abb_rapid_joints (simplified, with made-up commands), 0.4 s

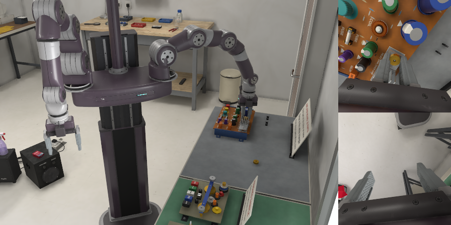R joints 16 15 32 121 0 12 -16, 320 -259 245, 0 0 -100, 0 100 0, 94. L joints 96 69 20 61 0 30 -112, 7 660 72, 0 0 -100, 27 96 0, 23. Torso joints 917. Base. Camera 1402 -137 938, -85 22 -47, 26 97 -1
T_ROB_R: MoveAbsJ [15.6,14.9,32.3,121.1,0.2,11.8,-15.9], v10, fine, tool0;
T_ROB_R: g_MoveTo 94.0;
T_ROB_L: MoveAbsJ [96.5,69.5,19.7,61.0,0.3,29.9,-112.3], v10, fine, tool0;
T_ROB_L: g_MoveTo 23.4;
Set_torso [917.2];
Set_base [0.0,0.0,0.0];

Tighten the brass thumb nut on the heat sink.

T_ROB_R: MoveAbsJ [15.7,14.9,32.3,121.1,0.3,11.8,-15.9], v10, fine, tool0;
T_ROB_L: MoveAbsJ [96.5,69.4,19.7,61.0,0.3,29.9,-118.3], v10, fine, tool0;
T_ROB_L: g_MoveTo 0.0;
Set_base [0.0,-0.1,0.0];
